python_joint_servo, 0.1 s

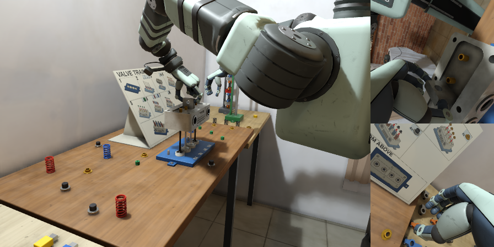R joints 119 33 37 64 29 -19 -54, 677 -310 153, 0 1 -100, 98 18 0, 30, tips 13 18 105, 18 61 105, 3 61 105, -10 61 102. L joints 122 3 27 69 -33 -75 -117, 496 2 178, 14 -25 -96, 93 36 4, 21, tips 16 -16 93, 14 -63 92, 5 -38 53, -8 -36 47. Torso joints 714. Base. Camera -137 584 350, 72 -64 -27, -66 -75 3
right.servo_j([2.075, 0.578, 0.649, 1.126, 0.506, -0.337, -0.939])
right.gripper.move(0.030)
right.move_thumb(0.013, 0.018, 0.105)
right.move_index(0.018, 0.061, 0.105)
right.move_middle(0.003, 0.061, 0.105)
right.move_ring(-0.010, 0.061, 0.102)
left.servo_j([2.129, 0.044, 0.468, 1.196, -0.576, -1.303, -2.037])
left.gripper.move(0.021)
left.move_thumb(0.016, -0.016, 0.093)
left.move_index(0.014, -0.063, 0.092)
left.move_middle(0.005, -0.038, 0.053)
left.move_ring(-0.008, -0.036, 0.047)
torso.move(0.714)
base.move(0.000, 0.000, 0.000)

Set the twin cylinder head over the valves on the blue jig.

right.servo_j([2.077, 0.582, 0.648, 1.132, 0.506, -0.333, -0.939])
left.servo_j([2.108, 0.026, 0.431, 1.207, -0.589, -1.261, -2.058])
left.gripper.move(0.006)
left.move_thumb(0.017, -0.044, 0.078)
left.move_index(0.019, -0.036, 0.075)
left.move_middle(0.005, -0.037, 0.053)
left.move_ring(-0.008, -0.035, 0.047)
